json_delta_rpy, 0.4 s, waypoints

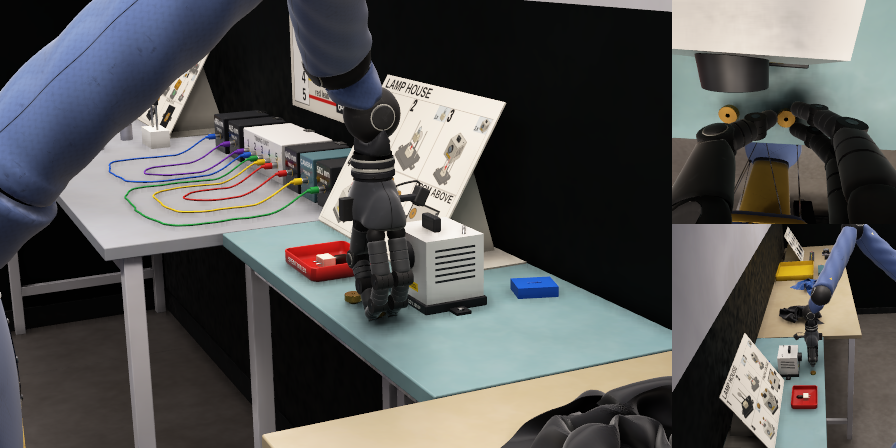R 665 4 26, 0 0 -100, 10 -100 0, 16, tips 0 -20 176, 15 18 177, -15 19 178. Base. Camera 170 -1401 525, 29 92 -25, 95 -31 -3

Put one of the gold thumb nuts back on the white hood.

{"arm": {"position": {"x": -0.1, "y": -0.1, "z": 48.0}, "grip": 0.00, "thumb": {"thumb_x": 0.0, "thumb_y": 4.0, "thumb_z": -1.0}, "index": {"index_x": 0.0, "index_y": -3.0, "index_z": -0.9}, "middle": {"middle_x": 0.0, "middle_y": -4.2, "middle_z": -0.8}}, "base": {"forward": -0.1, "left": 0.0, "turn_left": 0.0}}
